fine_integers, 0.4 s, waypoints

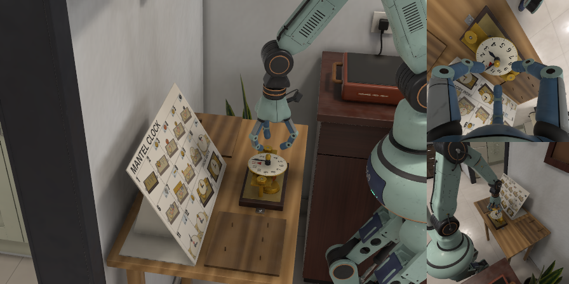R 365 7 948, 1 1 -100, -8 100 1, 53, tips 0 -33 137, 30 18 140, -30 17 140. Base. Camera 597 1303 1816, -5 -83 -55, -100 6 0
36512,713,94810,-1310,31270,98,5269,0,-3345,13735,3013,1760,14009,-3006,1734,14006,0,0,0

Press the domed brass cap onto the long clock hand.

34676,1204,101412,-1310,31293,107,14210,0,-8123,14627,6889,3966,14679,-6878,3939,14676,-4,2,0
